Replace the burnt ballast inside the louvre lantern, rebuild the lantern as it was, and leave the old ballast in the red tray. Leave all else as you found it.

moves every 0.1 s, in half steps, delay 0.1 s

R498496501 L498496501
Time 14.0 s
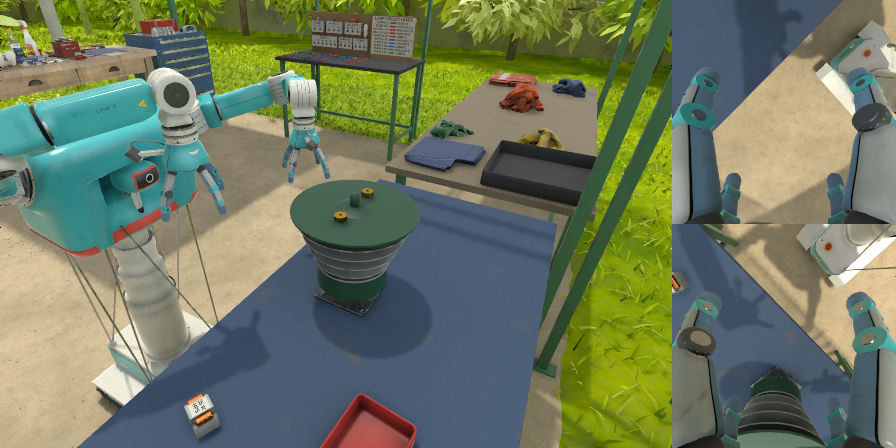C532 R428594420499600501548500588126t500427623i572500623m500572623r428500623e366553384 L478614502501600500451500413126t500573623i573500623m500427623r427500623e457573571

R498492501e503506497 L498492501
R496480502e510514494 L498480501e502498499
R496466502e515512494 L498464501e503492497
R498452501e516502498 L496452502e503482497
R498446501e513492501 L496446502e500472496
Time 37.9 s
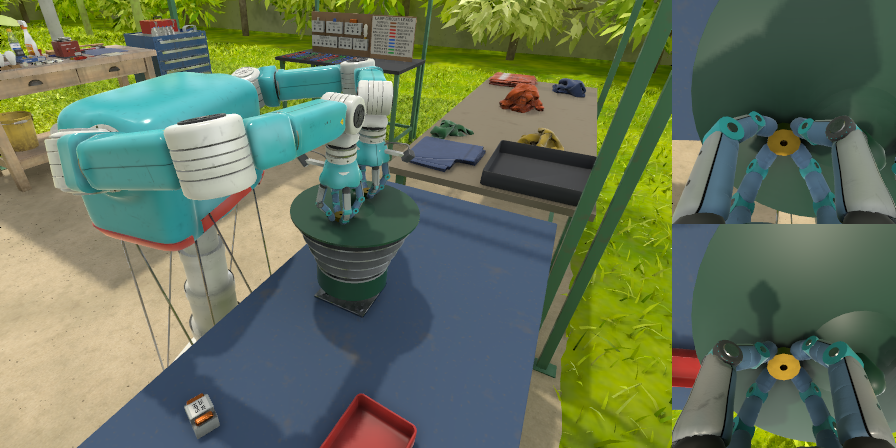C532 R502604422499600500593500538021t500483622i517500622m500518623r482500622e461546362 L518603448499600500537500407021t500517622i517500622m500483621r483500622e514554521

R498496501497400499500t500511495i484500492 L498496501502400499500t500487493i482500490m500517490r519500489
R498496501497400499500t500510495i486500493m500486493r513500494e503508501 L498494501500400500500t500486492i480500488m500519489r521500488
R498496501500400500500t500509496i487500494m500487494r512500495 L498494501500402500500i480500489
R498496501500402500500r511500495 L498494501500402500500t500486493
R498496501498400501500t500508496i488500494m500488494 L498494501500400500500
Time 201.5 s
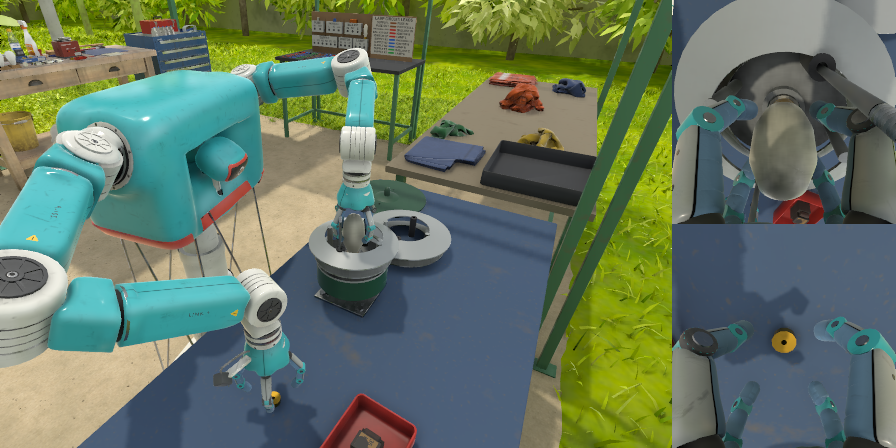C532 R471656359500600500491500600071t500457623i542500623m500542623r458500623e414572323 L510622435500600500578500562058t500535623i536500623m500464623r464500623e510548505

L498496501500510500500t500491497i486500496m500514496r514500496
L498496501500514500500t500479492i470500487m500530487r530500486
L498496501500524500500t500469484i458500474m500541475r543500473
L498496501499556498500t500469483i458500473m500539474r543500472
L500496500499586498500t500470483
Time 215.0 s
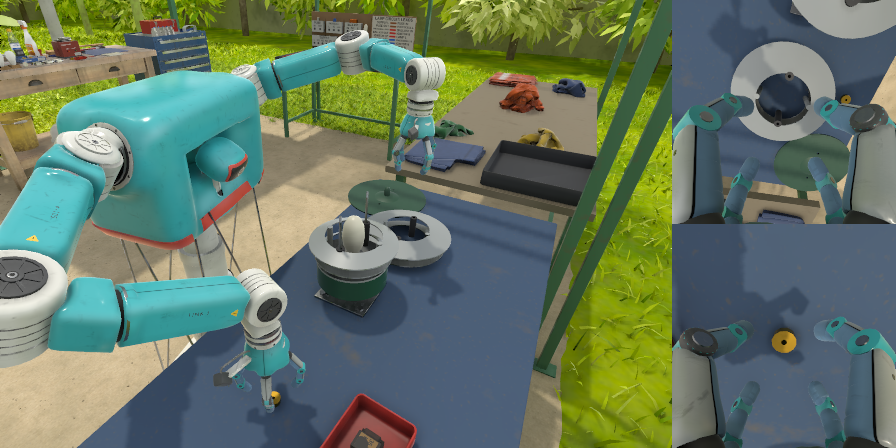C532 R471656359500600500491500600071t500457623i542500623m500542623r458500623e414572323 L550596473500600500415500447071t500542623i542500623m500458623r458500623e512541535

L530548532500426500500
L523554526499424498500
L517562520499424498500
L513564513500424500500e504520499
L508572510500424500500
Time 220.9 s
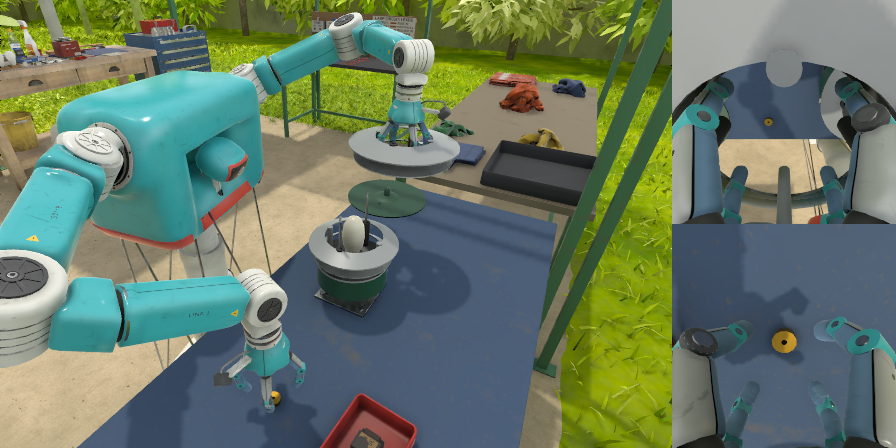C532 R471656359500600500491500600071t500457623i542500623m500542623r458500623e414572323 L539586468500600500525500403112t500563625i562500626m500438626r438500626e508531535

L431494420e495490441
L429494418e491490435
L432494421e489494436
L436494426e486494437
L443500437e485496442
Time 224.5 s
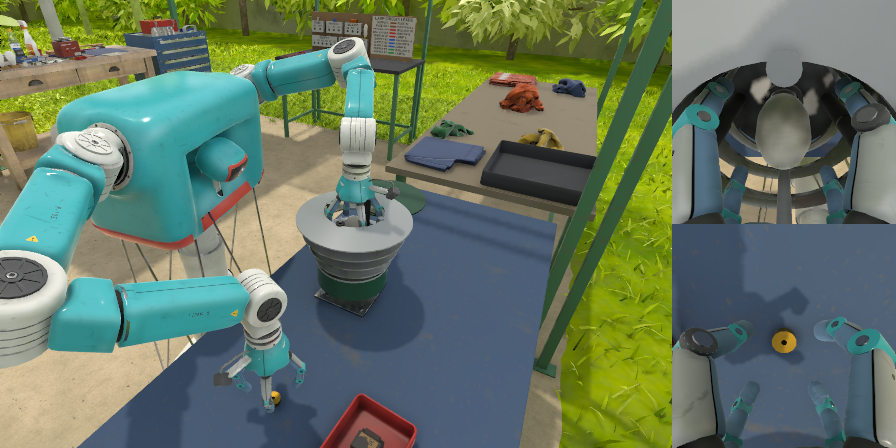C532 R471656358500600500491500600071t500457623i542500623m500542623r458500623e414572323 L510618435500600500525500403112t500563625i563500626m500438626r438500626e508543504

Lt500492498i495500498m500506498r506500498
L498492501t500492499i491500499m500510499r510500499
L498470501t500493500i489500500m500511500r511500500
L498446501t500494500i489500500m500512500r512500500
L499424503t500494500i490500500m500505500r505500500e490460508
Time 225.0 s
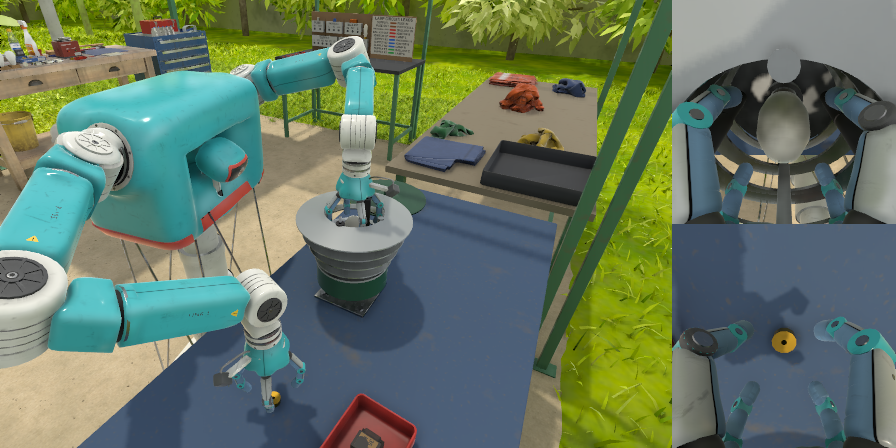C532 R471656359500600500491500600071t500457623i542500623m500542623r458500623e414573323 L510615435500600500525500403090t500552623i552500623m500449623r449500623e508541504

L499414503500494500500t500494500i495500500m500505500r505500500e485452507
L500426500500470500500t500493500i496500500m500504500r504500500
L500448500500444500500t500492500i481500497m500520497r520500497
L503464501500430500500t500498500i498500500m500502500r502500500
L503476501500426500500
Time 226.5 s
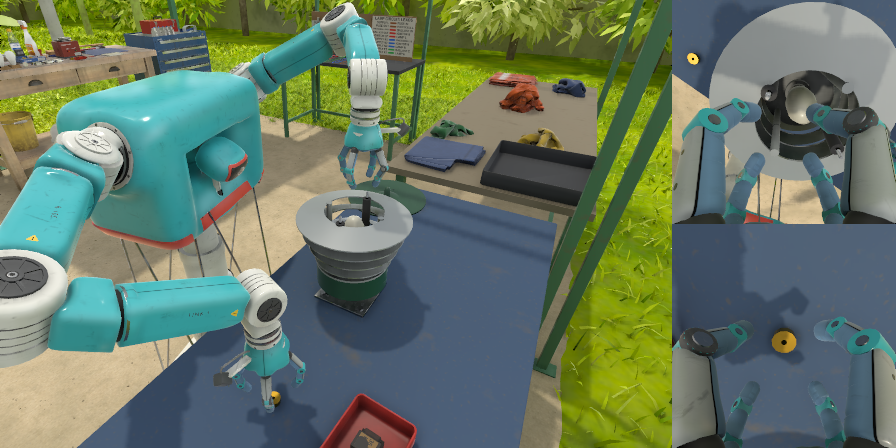C532 R471656359500600500491500600071t500457623i542500623m500542623r458500623e414572323 L515592446500600499583500445051t500532623i533500624m500467623r467500623e504525516

L526498605t500495499i493500498m500507498r507500498
L528496604502498499500t500485495i480500492m500520492r520500492
L528498604t500506503i510500504m500491504r491500504
L528498604i511500504
L529498606
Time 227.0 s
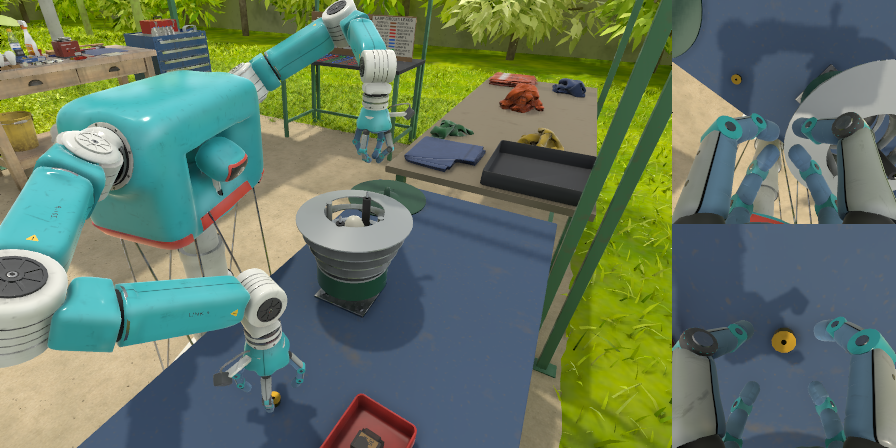C532 R471656359500600500491500600071t500457623i542500623m500542623r458500623e414572323 L523592474500600500584500446022t500519620i515500618m500484618r484500618e504524543

L529502606
L526510605t500501500e473514578
L527522601e473516570
L528532596500498500500
L527544594
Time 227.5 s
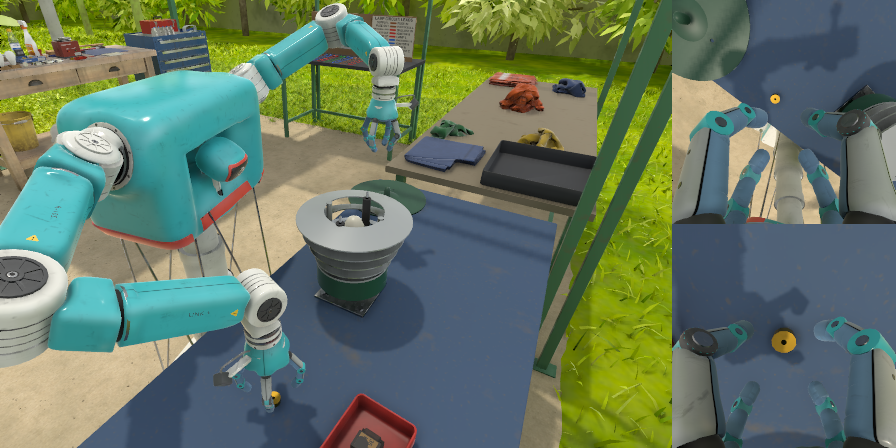C532 R471656359500600500491500600071t500457623i542500623m500542623r458500623e414572323 L531595503500600500584500446044t500529623i528500623m500472623r472500623e497528566

L526550591
L524556587
L524560585
L524562585
L523562583500498500500e489522523
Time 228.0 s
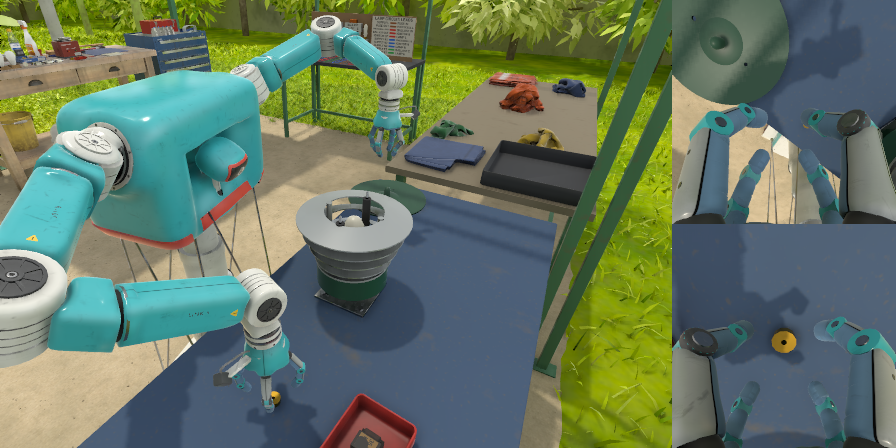C532 R471656359500600500491500600071t500457623i542500623m500542623r458500623e414572323 L538610527500600500584500446044t500529623i528500623m500472623r471500623e492537579

L523562581
L525564582
L524566580
L521570575
L517576564
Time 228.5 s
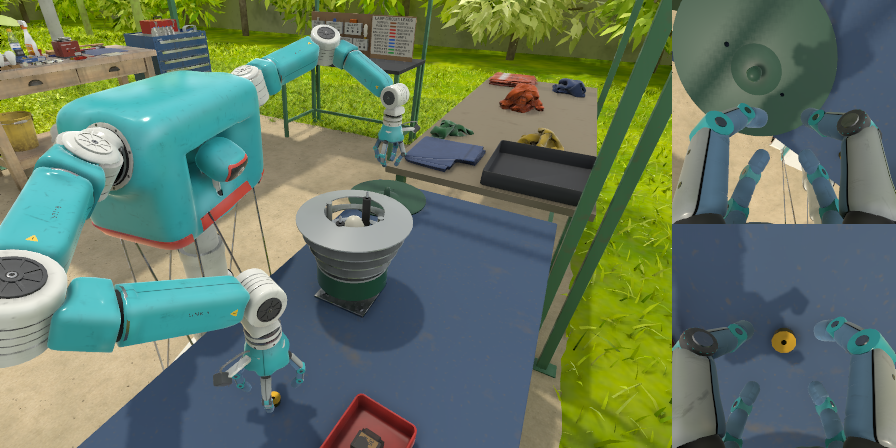C532 R471656359500600500491500600071t500457623i542500623m500542623r458500623e414572323 L545628550500600500585500447044t500529623i528500623m500472623r471500623e490544585

L514576548
L508568531
L503554516
L499528504
L498506501
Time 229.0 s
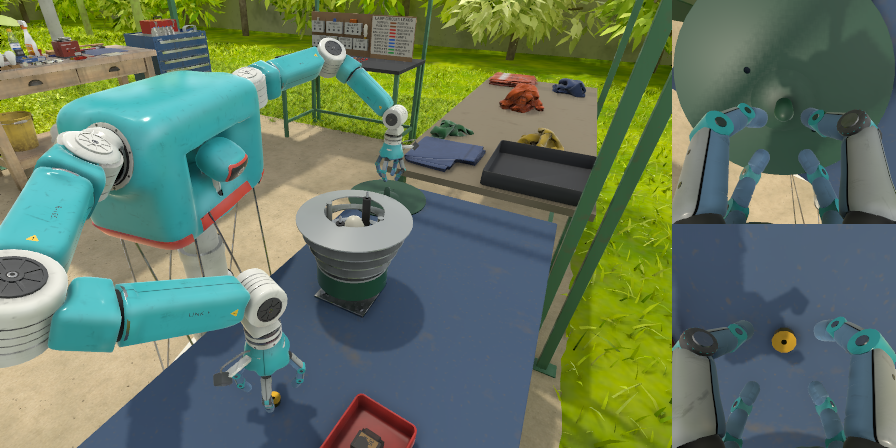C532 R471656359500600500491500600071t500457623i542500623m500542623r458500623e414572323 L549648562500600500585500447044t500529623i528500623m500472623r471500623e493553584

L500498500
hold
L498500501
L497516499502502499500
L497534499e515514487
L499540498500502500500e518518484
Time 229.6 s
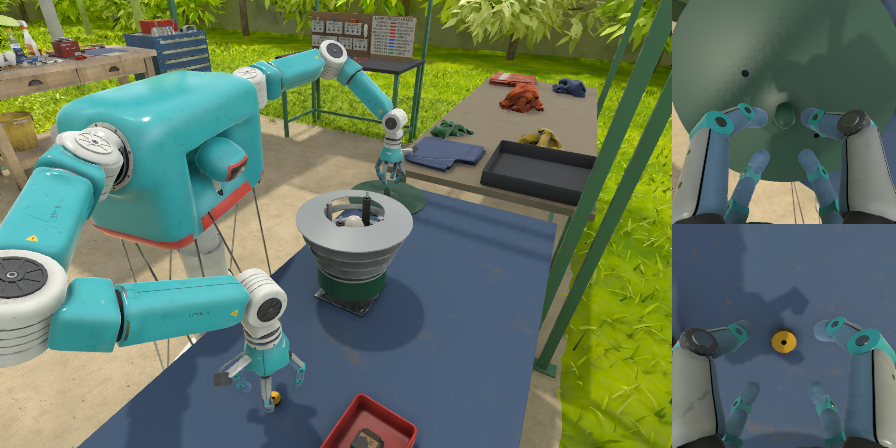C532 R471656359500600500491500600071t500457623i542500623m500542623r458500623e414572323 L549651562500600500584500446044t500529623i528500623m500472623r471500623e494554583

L500536500
L498532501
L498528501
L500514500
L498502501
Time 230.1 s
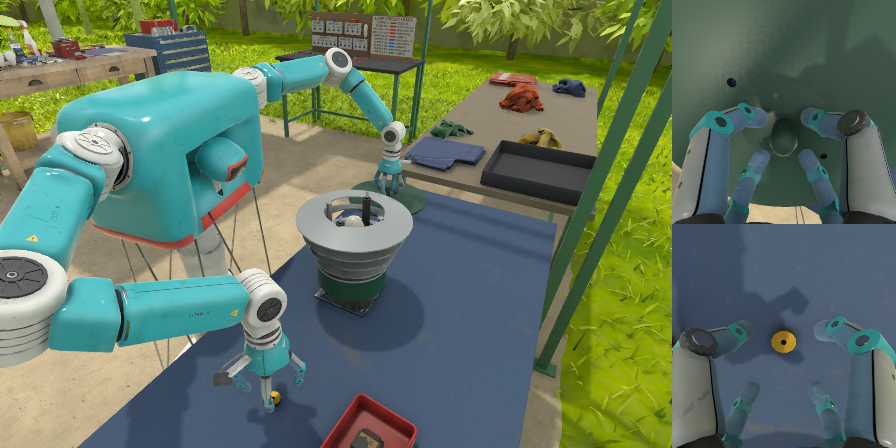C532 R471656359500600500491500600071t500457623i542500623m500542623r458500623e414572323 L549661561500600500584500446044t500529623i528500623m500472623r471500623e498560580

hold
hold
Lt500496500i497500500m500504500r504500500
Lt500488500i489500500m500512500r512500500
Lt500488500i489500500m500512500
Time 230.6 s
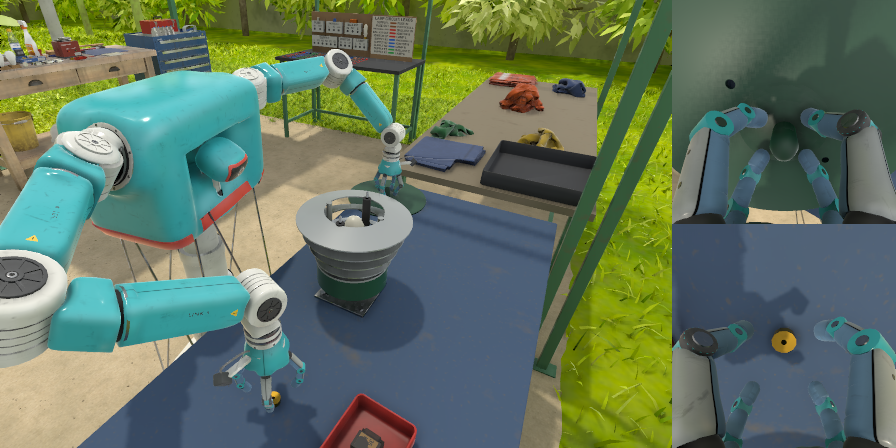C532 R471656359500600500491500600071t500457623i542500623m500542623r458500623e414572323 L549662561500600500584500446042t500528623i528500623m500472623r472500623e498560580

Lt500489500i488500500m500512500r512500500
Lt500494498i492500497m500508497r508500497
L500498500t500483490i476500486m500525485r525500485
Lt500473479i464500469m500538467r538500467
Li466500472m500537469r536500470
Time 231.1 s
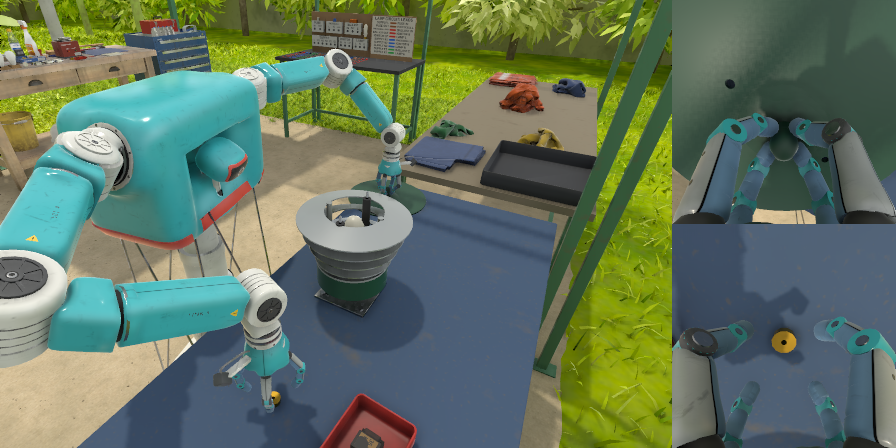C532 R471656359500600500491500600071t500457623i542500623m500542623r458500623e414572323 L549662561500600500584500446018t500515623i515500622m500484623r484500623e498560580

L498492501t500475481m500537468r536500469
L498480501
L500464500
L499448498t500473478i464500467m500540462r540500463
L497434499t500470474i462500461m500543455r542500456
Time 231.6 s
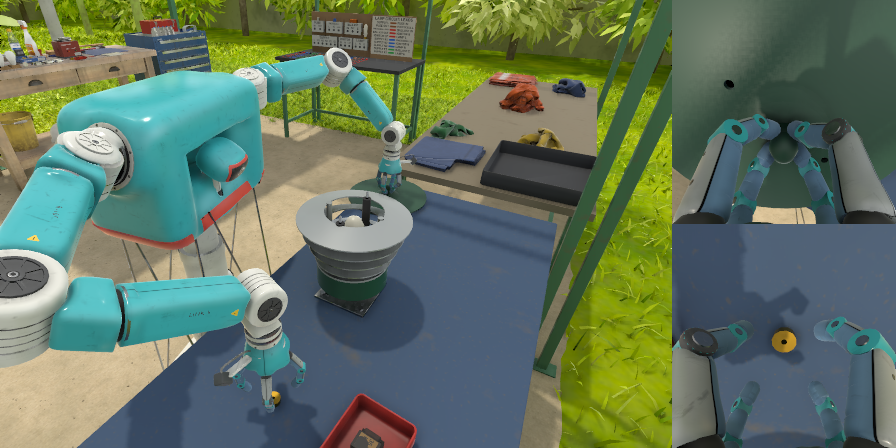C532 R471656359500600500491500600071t500457623i542500623m500542623r458500623e414572323 L549660561500600500584500446016t500513621i514500621m500484622r484500622e497558581

L498418494t500468470i460500455m500544449r544500450
L496406489t500468471i460500456
L490400476i460500457
L486396465i460500458
L483396449e484458501
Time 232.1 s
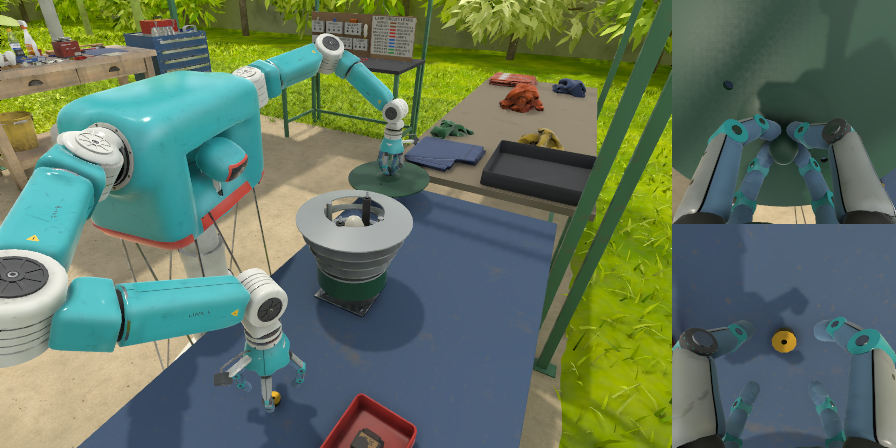C532 R471656359500600500491500600071t500457623i542500623m500542623r458500623e414572323 L548639559500600500584500446015t500513621i513500620m500484622r484500622e491548585

L482404439
L479412431
L476414428
L476414426
L475416424
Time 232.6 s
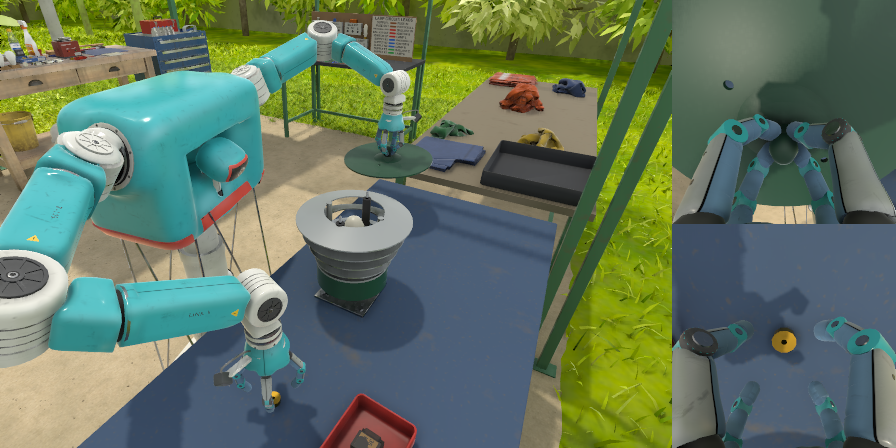C532 R471656359500600500491500600071t500457623i542500623m500542623r458500623e414573323 L543614542500600500584500446015t500513621i513500620m500484622r484500622e488539584

L476420422500502500500
L476424420e516466465
L474432414e518464458
L472442408t500469472i460499459m499544448r544499449e522468451
L470456403e525472443
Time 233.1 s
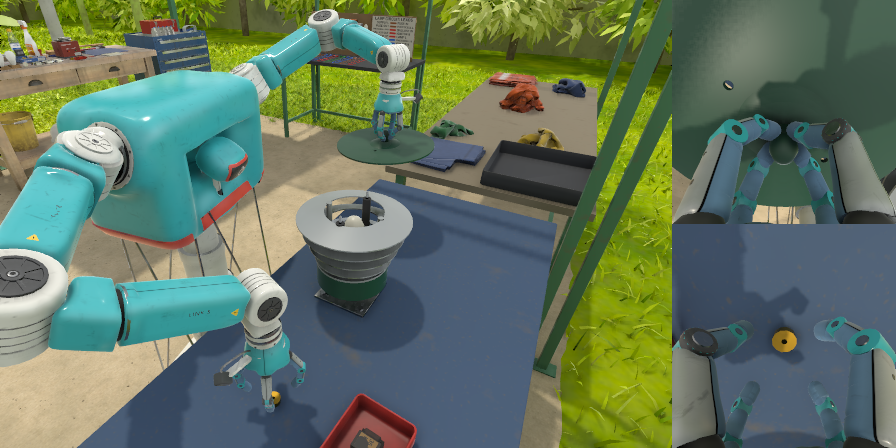C532 R471656359500600500491500600071t500457623i542500623m500542623r458500623e414572323 L536594520500600501584500445015t500513621i513500620m500484622r484500622e491530576

L471470398e529476436
L470482396e531480429
L470490396e529482423
L469494394i460499459m499544448r544499449e525484418
L469494394i460499460m499544448r544499449e522488413
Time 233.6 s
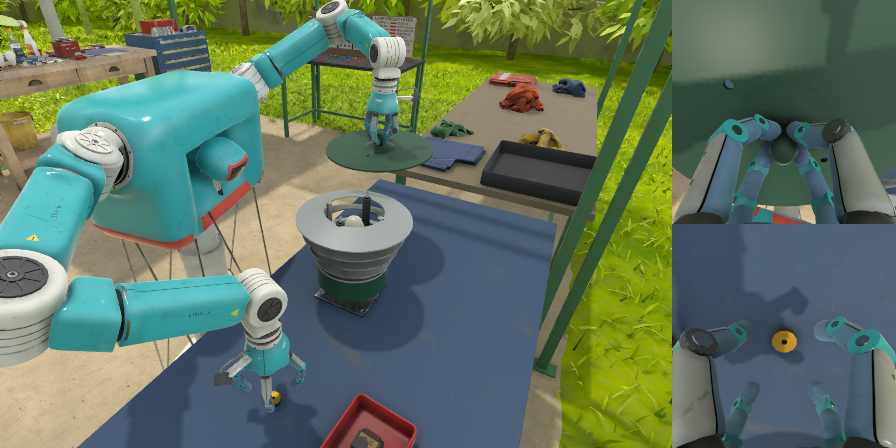C532 R471656359500600500491500600071t500457623i542500623m500542623r458500623e414572323 L529588492500600501584500445015t500513621i513500620m500484622r484500622e500524557

L469494394i461499460m499544448r544499449e517490410
L467494395i461499460m499544448r544499449e514494407
L468494397t499469473i461499460m499544447r544499449e507496407
L470494396t499469473i461499460m499544447r544499449e502500403
L470492396t499469473i461499460m499544447r544499448e495504403
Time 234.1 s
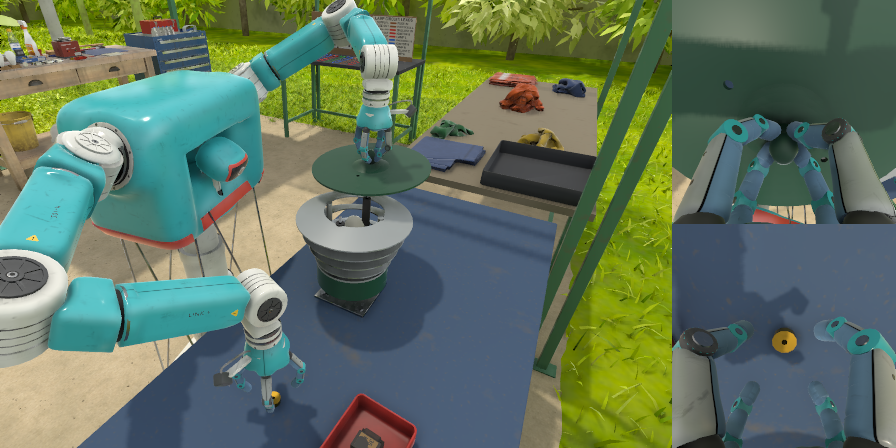C532 R471656358500600500491500600071t500457623i542500623m500542623r458500623e414572323 L520589463500600501584501445015t500513621i513500620m500484622r484500622e504522532

L469494401t499469473i461498460m499544447r544499448e490506406
L474498414t499469473i461498461m499544447r544499448
L478502427t499469473i461498461m499544447r544499448
L484510451t499469473i461498461m499544447r544499448
L490514470t499469473i461498461m499544446r544499448
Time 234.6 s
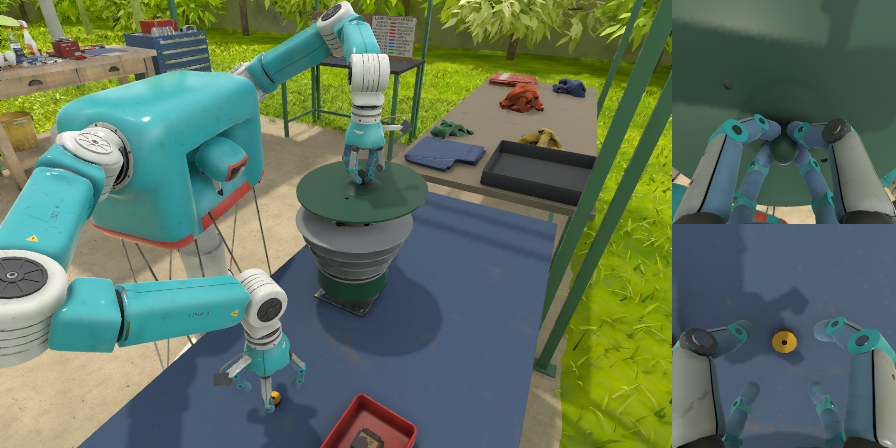C532 R471656358500600500491500600071t500457623i542500623m500542623r458500623e414572323 L514590437500600501584501445015t500513621i513500620m500484622r484500622e502525507

L494508487t499469473i461498461m499544446r544499448
Lt499469473i461498461m499544446r544499447
Lt499469473i461498461m499544446r544499447
Lt499469473i461498461m499544446r544499447
L499494503t499469473i461498461m499544445r544499447
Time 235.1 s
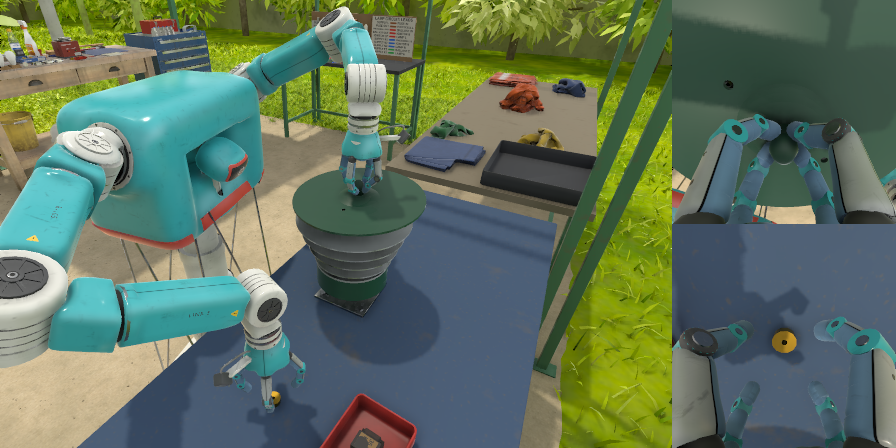C532 R471656359500600500491500600071t500457623i542500623m500542623r458500623e414572323 L512592433500600501584500445015t500513621i513500620m500484622r484500622e501527503

L496500506499498503500i461498462m499544446r544499447
L491508511497498505500t499470474i461498462m499544446r544499447
L491512511499498504500t499470473i461498462m499544445r544499446
L492512509499496504500t499470473i461498462m499544445r544499446
L495514504i461498462m499544445r544499446
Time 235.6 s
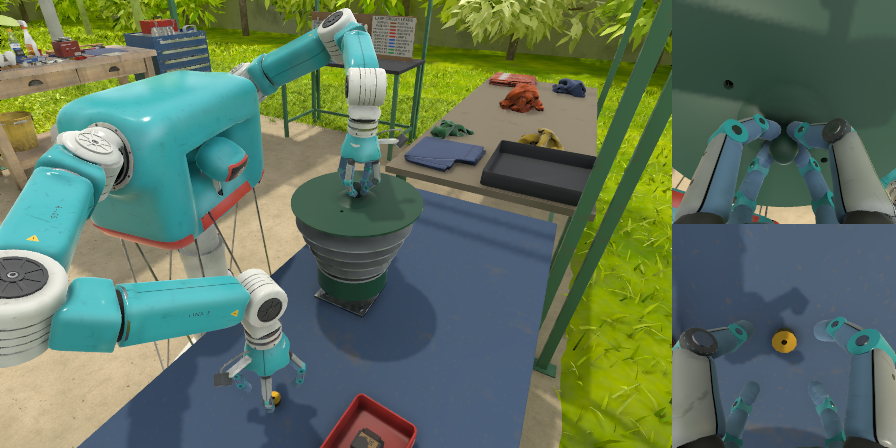C532 R471656359500600500491500600071t500457623i542500623m500542623r458500623e414572323 L511595434497600500584502446015t500513621i513500620m500484622r484500622e503528505

L496516501t499470474i461498463m499544445r544499447
L496516501t499470474i461498463m499544445r544499447
L498514501t499470474i461498463m499544445r544499446
L498506501t499470474i461498463m499544445r544499446
Lt499470474i461498463m499544445r544499446
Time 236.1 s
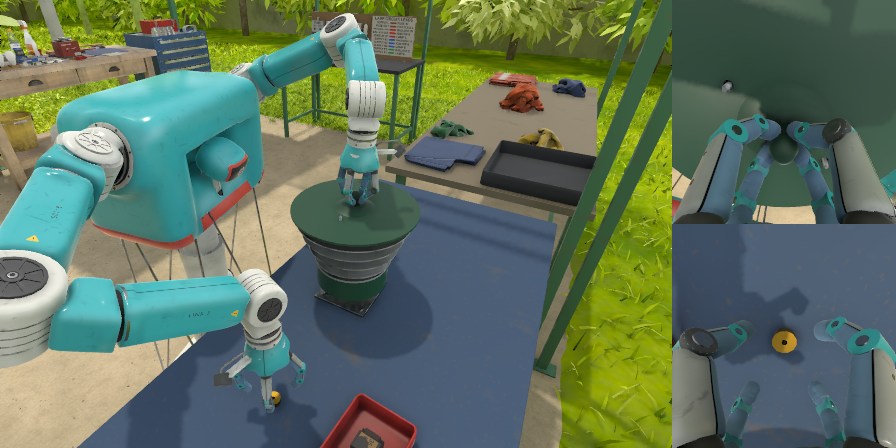C532 R471656358500600500491500600071t500457623i542500623m500542623r458500623e414572323 L511601435496600499585503447015t500513621i513500620m500484622r484500622e504530505

Lt499470474i461498463m499544446r544499446
Lt499470474i461498463m499544446r544499446
Rt500504500i496500500m500496500r504500500 L498500501t499476482i468498474m499540462r539499462
Rt500512500i488500500m500488500r512500500 L498498501t500491495i487499494m499517491r517499491
Rt500512500i488500500m500488500r512500500 L498496501t500501500i500500501m500500501r500500501
Rt500505499i493500499m500493499r507500499 L498496501t500502500i501500500m500498500r499500500
Rt500520493i472500489m500472489r528500489 L499492503t500502499i502500499m500498499r498500499
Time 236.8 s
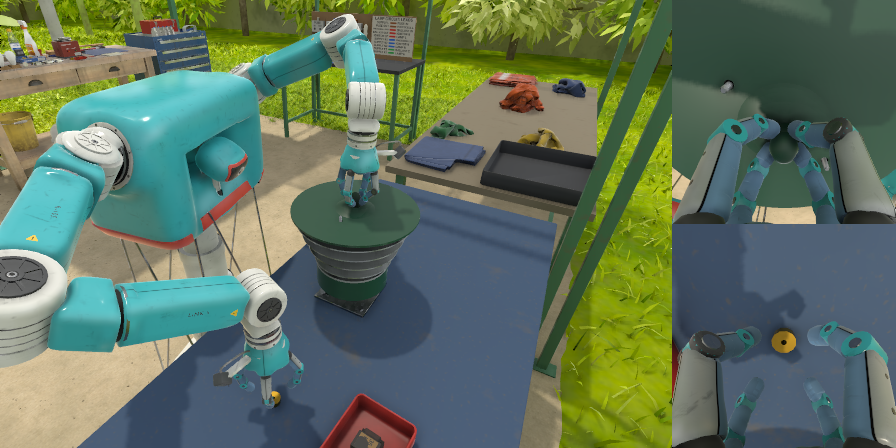C532 R471656359500600500491500600053t500467624i534500623m500534623r466500623e414572323 L511601435496600499585503447018t500515621i515500622m500483623r483500623e504530505

Rt500504499i495500499m500495499r505500499 L497474509t500503500i503500499m500497499r497500499
Rt500517493i478500490m500477490r522500490 L497456524t500511501i511500501m500490500r490500500
Rt500493503i511500504m500510504r490500504 L497462554500498500500t500514502i511500502r490500500
Rm500511504 L500476582500494500500t500509501r493500500
Ri514500506r486500506 L501490599500488500500t500503501i505500501
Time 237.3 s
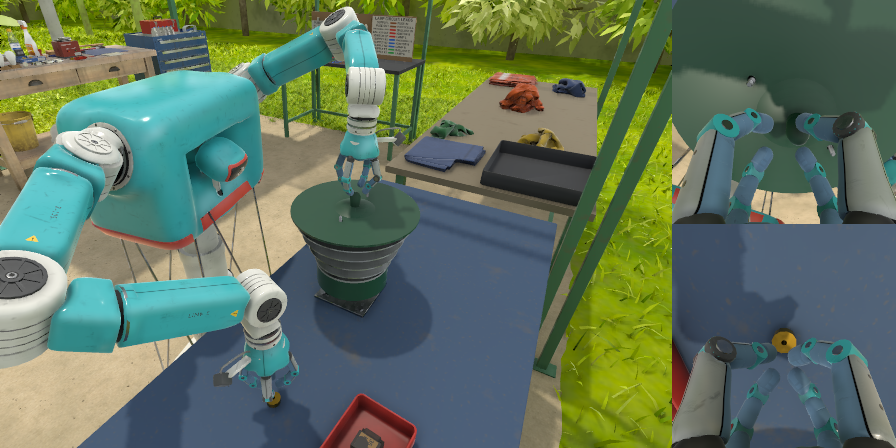C532 R471656358500600500491500600019t500482619i515500617m500514618r485500617e414572323 L511595441496600499585503448038t500526622i523500622m500474623r474500623e504526512

L498496602500480500500e495476594
L496498602502474499500
Rt500499500 L498496602501470497500r500500501
L498496604501466497500
L498500604502466499500
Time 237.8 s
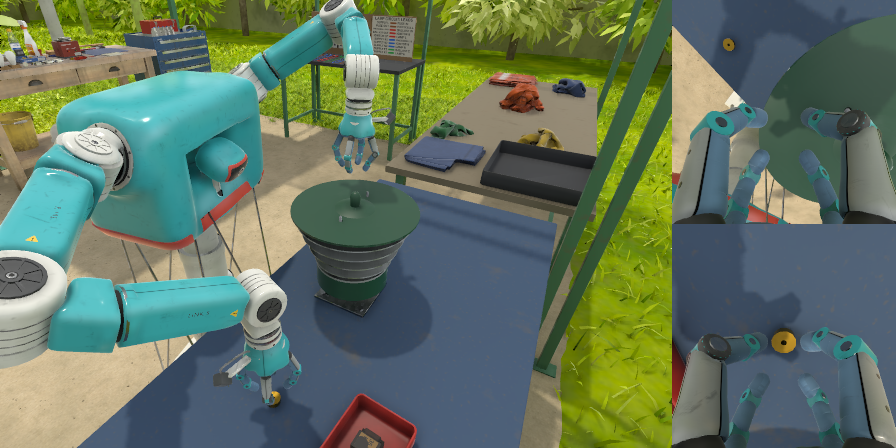C532 R471656358500600500491500600043t500472623i528500623m500528623r472500623e414573323 L511594468497600499594502466044t500529623i528500623m500471623r471500623e502520538

L499512599502466499500
L499526593502466499500
L498548583502466499500e481516565
L499568568502466499500e492522545
L499584549502466499500e506528523
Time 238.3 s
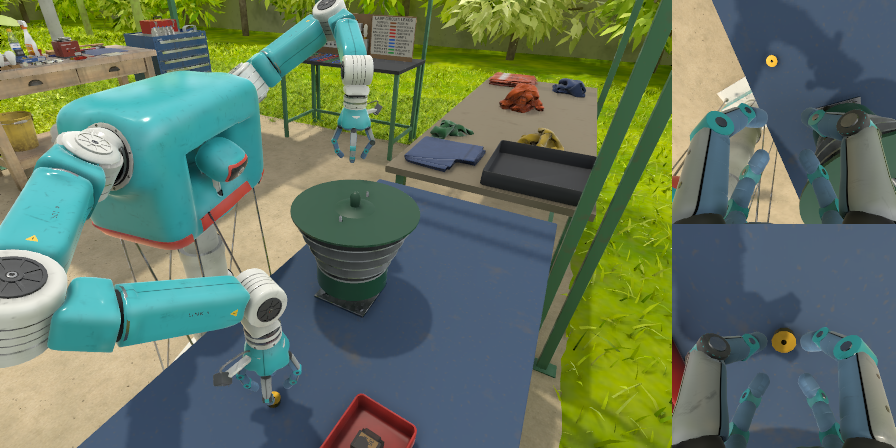C532 R471656359500600500491500600043t500471623i528500623m500528623r472500623e414572323 L511600494499600498600501498044t500529623i528500623m500471623r471500624e496522562

L499594530501466497500e518532503
L499598517501466497500e528534484
L499598509502468499500
L499598503502470499500
L500598500501472497500
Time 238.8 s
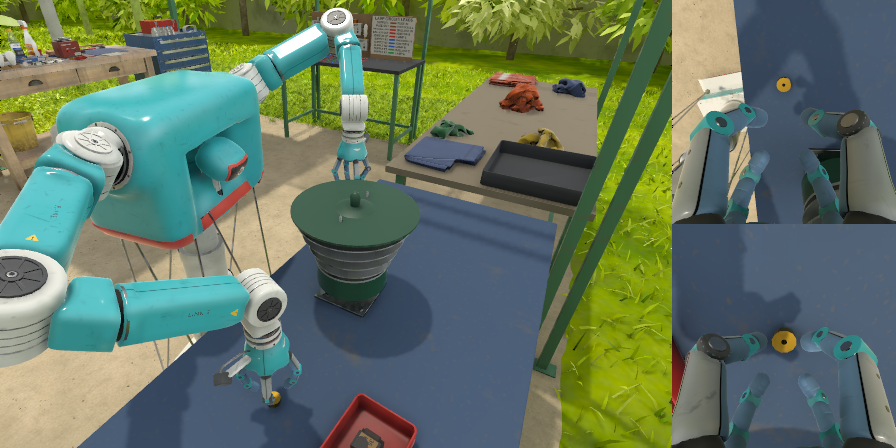C532 R471656359500600500491500600043t500471623i528500623m500528623r472500623e414572323 L511626502500600499595501530044t500529623i528500623m500471623r471500624e501531562

L500594500499478498500
L499586503499486498500e528552470
L498570501e522544470
L498552501500498500500
L498526501
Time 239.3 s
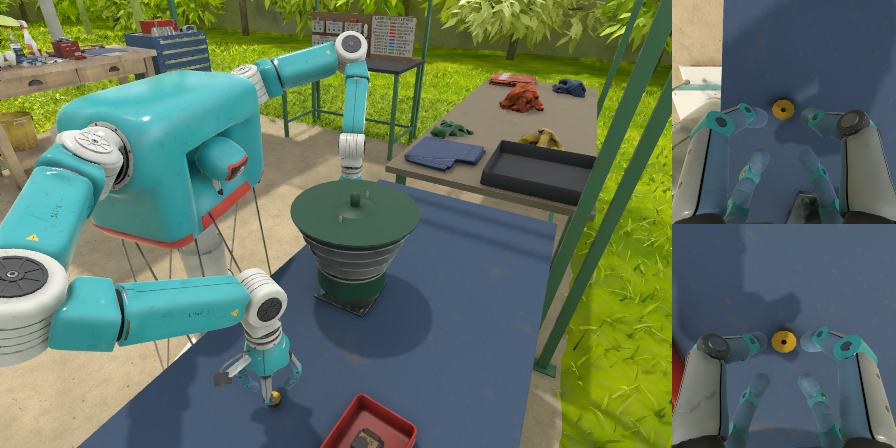C532 R471656359500600500491500600043t500471623i528500623m500528623r472500623e414572323 L511651502500600500589500546044t500529623i528500623m500471623r471500624e510546553

L498506501
hold
hold
R497514499 L500514500
R497528499 L500530500
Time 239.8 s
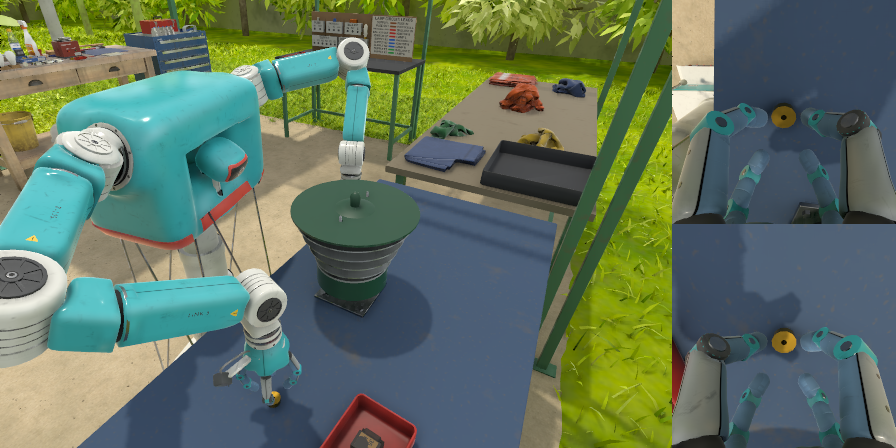C532 R471656358500600500491500600043t500471623i528500623m500528623r472500623e414572323 L511655502500600500589500546044t500529623i528500623m500471623r471500624e511548552

R497532499 L498534501
R497528499 L498530501
R498526501 L501528502
R498522501 L500524500
R498512501 L498512501
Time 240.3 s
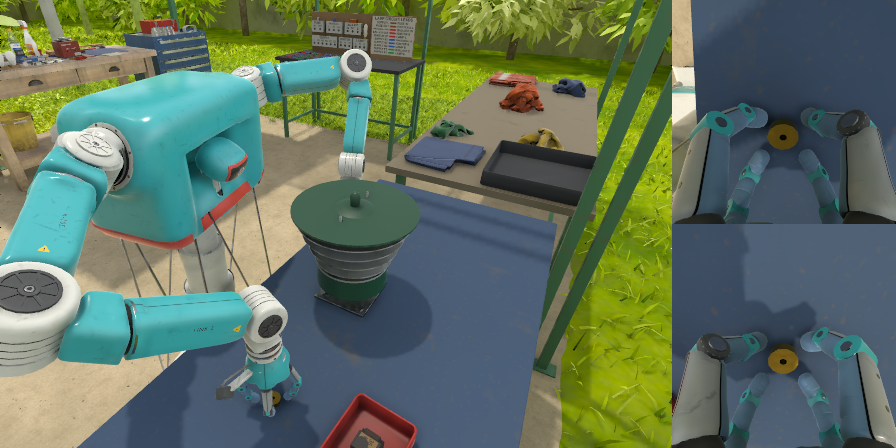C532 R470665358500600500491500600043t500471623i528500623m500528623r472500623e415577324 L511665502500600500589500546044t500529623i528500623m500471623r471500624e513556550

L498502501
R498498501
hold
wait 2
Rt500508500i491500500m500492500r509500500 Lt500491500i492500500m500508500r509500500
Rt500502500i497500499m500498500r503500499 Lt500497499i497500499m500502500r504500499
